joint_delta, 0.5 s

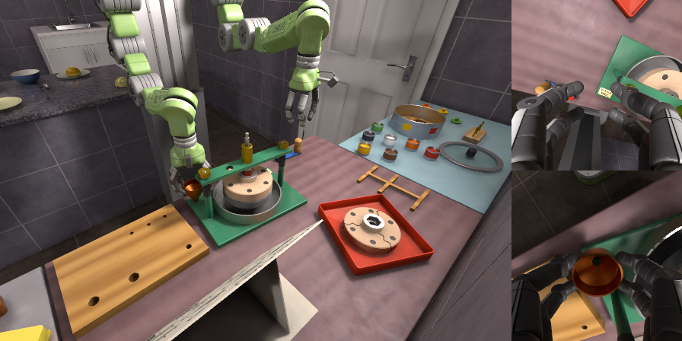R joints 5 -14 53 67 49 -133 -22, 478 -235 80, 0 0 -100, 42 91 0, 43, tips 18 -29 146, 18 30 146, -18 31 146, -18 -30 146. L joints -12 21 69 20 124 142 -119, 597 89 252, -1 1 -100, 26 -97 -1, 31, tips 18 24 147, 18 -24 147, -18 -24 147, -18 24 147. Torso joints 821. Base. Camera 1062 -489 590, -61 52 -59, 65 76 1

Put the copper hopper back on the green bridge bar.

R491496573502603362520486t500511497i500484496m500483495r500516496 L500497495505504495504500t500500500i500500500m500500500r500500500 T504 B500500500
